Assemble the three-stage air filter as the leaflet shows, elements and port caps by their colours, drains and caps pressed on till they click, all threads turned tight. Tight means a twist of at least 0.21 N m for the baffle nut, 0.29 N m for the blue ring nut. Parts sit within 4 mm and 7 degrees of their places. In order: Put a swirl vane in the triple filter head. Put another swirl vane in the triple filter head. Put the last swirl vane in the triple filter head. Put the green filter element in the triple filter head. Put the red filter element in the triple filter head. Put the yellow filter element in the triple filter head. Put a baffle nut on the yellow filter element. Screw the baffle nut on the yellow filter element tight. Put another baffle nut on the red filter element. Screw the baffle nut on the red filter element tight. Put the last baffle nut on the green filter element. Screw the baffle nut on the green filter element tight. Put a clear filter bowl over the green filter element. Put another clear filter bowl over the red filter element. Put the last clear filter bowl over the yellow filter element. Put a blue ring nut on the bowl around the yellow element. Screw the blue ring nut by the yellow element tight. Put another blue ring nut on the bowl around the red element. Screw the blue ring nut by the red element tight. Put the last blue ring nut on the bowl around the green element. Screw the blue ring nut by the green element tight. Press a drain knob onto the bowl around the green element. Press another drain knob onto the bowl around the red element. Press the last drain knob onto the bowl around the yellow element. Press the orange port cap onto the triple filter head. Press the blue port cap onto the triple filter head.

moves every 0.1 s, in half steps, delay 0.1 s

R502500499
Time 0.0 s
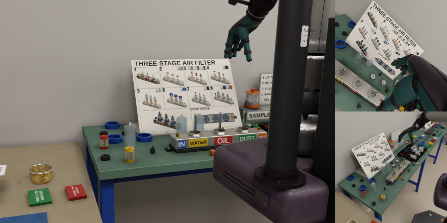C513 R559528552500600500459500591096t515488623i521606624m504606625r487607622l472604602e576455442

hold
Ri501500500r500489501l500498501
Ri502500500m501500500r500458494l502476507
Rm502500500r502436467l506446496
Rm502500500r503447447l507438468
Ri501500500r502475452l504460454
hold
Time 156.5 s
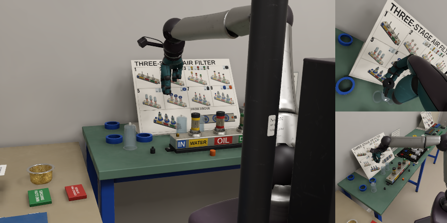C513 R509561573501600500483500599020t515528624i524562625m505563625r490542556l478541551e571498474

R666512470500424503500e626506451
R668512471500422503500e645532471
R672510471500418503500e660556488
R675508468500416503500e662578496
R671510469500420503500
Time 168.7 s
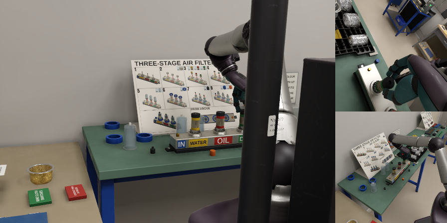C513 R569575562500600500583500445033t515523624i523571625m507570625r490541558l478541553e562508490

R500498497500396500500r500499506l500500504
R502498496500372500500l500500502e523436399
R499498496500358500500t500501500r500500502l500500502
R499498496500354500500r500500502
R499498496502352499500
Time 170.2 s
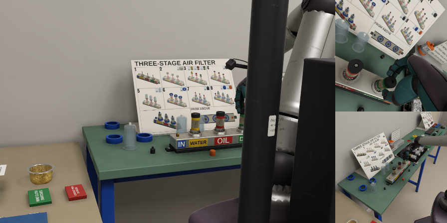C513 R568576561502600498465503594033t515523624i523570625m507571625r490540566l479539560e592496454

R506490501504356505500
R506492501502352506500
R506494501501352504500
R503498500498352504500
R502500499497352502500t500503500i500498500m500497500e496616645
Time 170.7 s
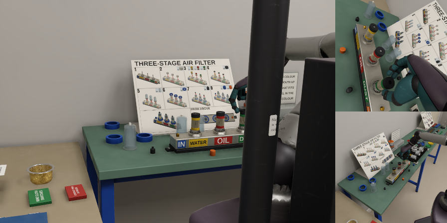C513 R569574562501600501402501521033t515523624i523570625m507571625r490540566l479539560e616520473

R500502497497370502500t500504500i500496500m500496500
R500502497497392502500t500504500m500496500
R502500496497428502500t500504500i500496500m500496500
Rt500504500i500496500m500496500
Ri500496500m500496500
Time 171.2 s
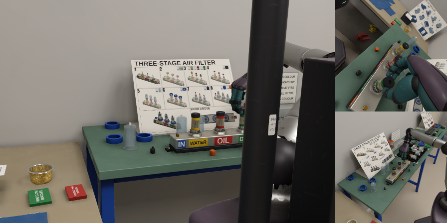C513 R569575562499600501411500455024t516527624i523566625m507566625r490540566l479539560e611533492

Rt500503499i500499499m500498499
R500500497499498498500t501518494i499492497m499492496r500500498l500501498
Rt503532487i498486495m499486493r500500497l500500497
R500498497500502500500t504537483i498483494m499483492l501500497
R498498497500518500500t504535484i498483494r500500497l501500497
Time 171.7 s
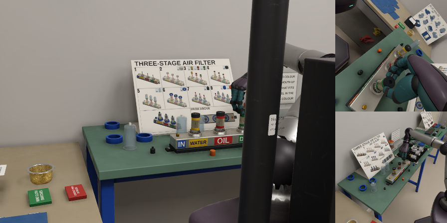C513 R569575562500600500412500453019t516530624i523564625m506564624r490540564l479539557e610533493

R498498497500542500500t503530488i498485495m500485494r500500497
R499498496502578499500t502524491i498488496m500488495l500500498
R499498496502610499500r500500497l500500498
R499498496500634500500l500500498e532418372
R500498497501644502500t503528489i498486496m499486495r500500497l500501498
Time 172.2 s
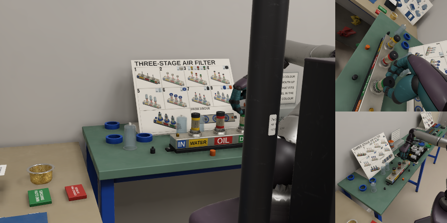C513 R569575562501600500400501504019t515530624i524564624m506564624r491540560l479539554e616524478

R500498497501648502500t504532486i497485495m499484493l500501498
R499498496501650502500t504535484i497483494m499483492r499501498
R499500496503648500500t504534485m500484493
R500502497503646500500l500501499
R500500497503636500500t505535484m500483493r500501499
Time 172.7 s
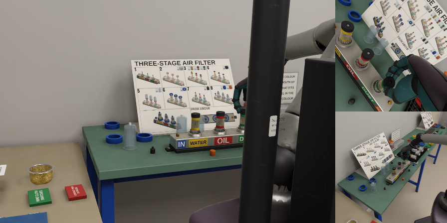C513 R569575561500600498451502587019t515530624i524564625m506564624r490540557l479541552e599500456

R500500497503624500500
R500498497503614500500m499483492r500501499l500501499
R500498497502608499500r500502499
R500498497502606499500e430490511
R500498497500612497500
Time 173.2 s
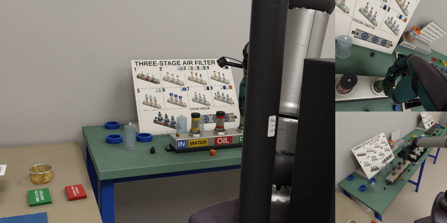C513 R569575561499600499529502596019t515531624i524564625m505564624r490542556l478542551e572491452

R500498497502620496500
R502498499501632494500
R502498499499640496500
R502498499499646496500e473546619
R500498497499650496500
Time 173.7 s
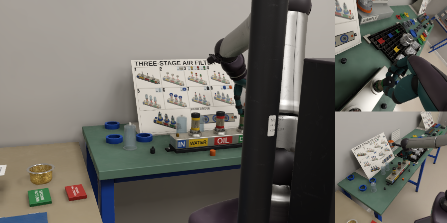C513 R569575562498600500593502537019t516530624i524564625m506564624r490543556l478542551e566494467

R500498497499650496500
R500498497499648498500
R500498497499630498500e484570603
R500498497497604500500t503529488i497486495m500486494
R502498496497566500500t501511497i499494499m500495498
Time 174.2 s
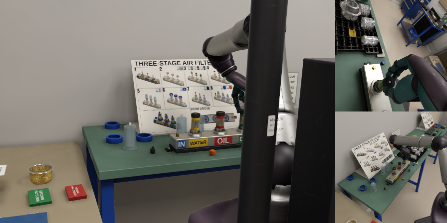C513 R569575562500600501585501447019t516530624i524564625m506564624r490543556l478542551e562507488

R501498494497532500500t500499500i500501500m500501500
R499498496498506501500t500497500i501503500m500503500
R499500496498490501500t500496500i500505500m500505500
R500500497500470500500t500494500i500507500m500507500r500498503l500499501
R502498499500448500500i500505500m500504500r500498506l501498505
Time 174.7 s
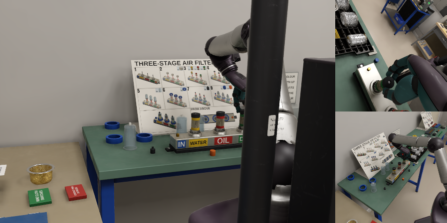C513 R569575561500600500580500440029t515525624i524569625m506569625r490542556l478542551e561508490

R502498499500416500500t500497500i500502500r500499504l500498504
R500498497500386500500m501500500r500499503l501498506e518442415
R500498497500366500500t500501500r500500502
R499498496502356499500l501499504
R498496497502352499500r500500502l500500502
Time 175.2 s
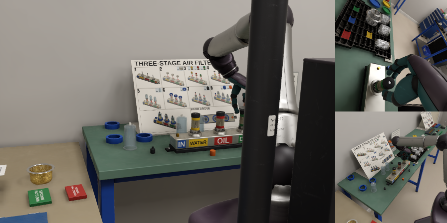C513 R569575562499600500600501510034t516522624i524571625m507571625r490541562l479539558e565498474

R498498497502352499500m500500501r500500502
R499498496502358499500r500500502l500500501
R499498496502366499500r500500502
R500496497503378500500e533486434
R503496498503388500500r500500501
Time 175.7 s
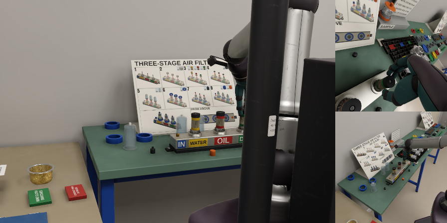C513 R568575561500600498549502587033t516523624i524571625m507571625r490540565l479539560e569491455

R504496499504396502500
R506496501504398502500e580512489
R504496502504396502500
R504496502504384502500e650550521
R504492502502372503500
